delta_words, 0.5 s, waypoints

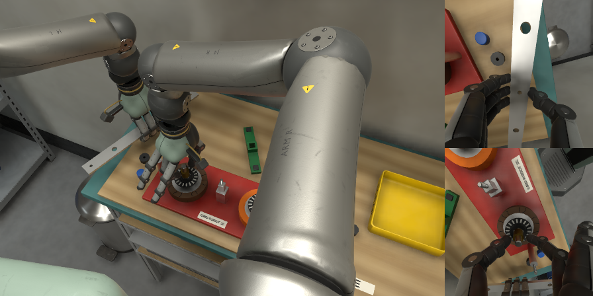R -115 730 465, -1 100 0, -73 0 -68, 26, tips 0 -23 145, 23 99 132, 0 21 146, -23 102 129. L -232 766 616, 0 100 -1, -71 1 71, 26, tips 0 23 145, 23 -20 147, 0 -20 146, -23 -20 146. Base. Camera 838, -3 82 58, 100 4 0

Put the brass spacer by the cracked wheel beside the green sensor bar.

R down 12 away 1 tipaway 0 close 13t500505500i500504496m500494500r500500500 L up 1 close 15t500474490i500516494m500516494r500516494 B500500500
